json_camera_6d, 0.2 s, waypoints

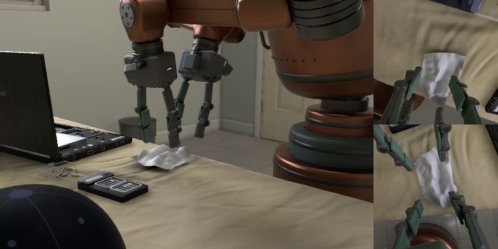R 3 6 1010, -21 97 -7, -79 -13 59, 59. L -58 23 932, 11 93 36, -81 -13 57, 62. Camera 815, 0 -98 -22
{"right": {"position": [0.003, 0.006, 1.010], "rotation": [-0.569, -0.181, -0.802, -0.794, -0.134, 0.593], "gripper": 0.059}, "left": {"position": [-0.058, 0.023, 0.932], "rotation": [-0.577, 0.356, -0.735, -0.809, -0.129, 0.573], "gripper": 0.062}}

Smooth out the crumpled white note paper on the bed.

{"right": {"position": [-0.017, 0.023, 0.999], "rotation": [-0.610, -0.213, -0.764, -0.754, -0.139, 0.641], "gripper": 0.038}, "left": {"position": [-0.058, 0.035, 0.950], "rotation": [-0.536, 0.401, -0.743, -0.834, -0.119, 0.538], "gripper": 0.038}}
